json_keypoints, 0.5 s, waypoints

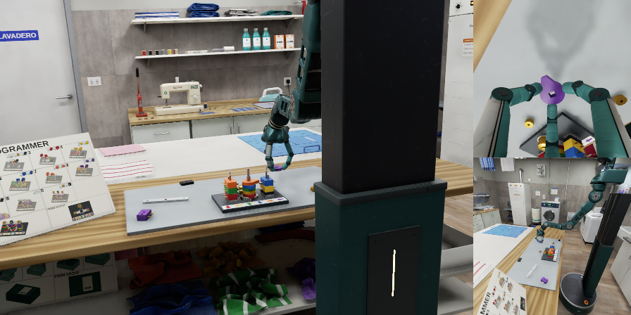R 586 -52 73, 1 0 -100, -98 -20 -1, 37, tips 0 -27 151, 24 14 152, -22 13 151. Base. Camera -817 482 473, 94 -26 -23, -28 -96 -5
{"arm": {"points": [585.3, -51.5, 193.0, 614.0, -46.0, 73.2, 558.4, -57.3, 72.8], "thumb": [0.0, -27.2, 151.3], "index": [24.0, 13.9, 152.0], "middle": [-21.8, 12.6, 151.1]}, "base": [0.0, 0.0, 0.000]}

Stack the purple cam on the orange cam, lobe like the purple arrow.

{"arm": {"points": [584.7, -51.2, 290.6, 605.7, -47.1, 170.7, 564.7, -55.4, 170.5], "thumb": [0.0, -11.2, 144.4], "index": [-0.5, -1.2, 138.9], "middle": [-1.8, 2.6, 141.1]}}
